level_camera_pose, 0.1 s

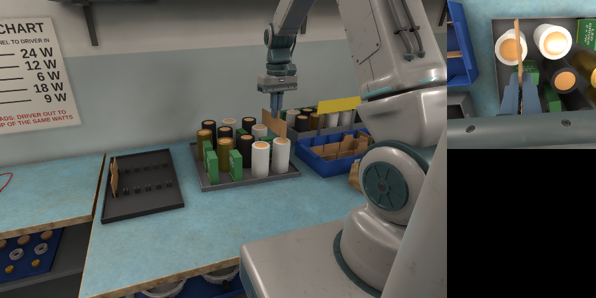R 156 285 795, 1 100 -5, -96 -1 -30, 2. Base. Camera 486, -1 45 89, 100 3 0
R539571449501600495404499470002 B500500500

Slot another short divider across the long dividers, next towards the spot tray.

R552571451501600495404500470000
